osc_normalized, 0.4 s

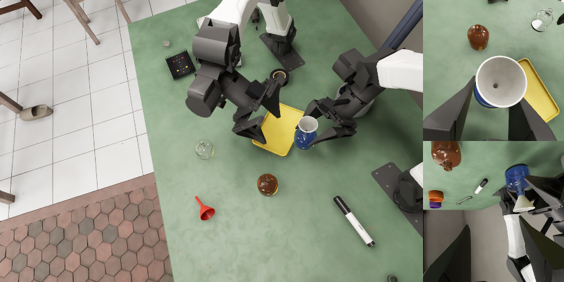R 304 33 187, -45 68 -58, -82 -58 -4, 75. L 213 60 107, 72 0 -70, -1 -100 -1, 54. Camera 471 314 789, -5 -47 -88, -89 42 -17

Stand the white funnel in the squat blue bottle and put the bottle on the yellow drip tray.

[0.342, -0.273, 0.053, 0.065, -0.100, -0.181, -1.00, 0.099, -0.500, -0.136, -0.034, 0.009, 0.212, -0.32]
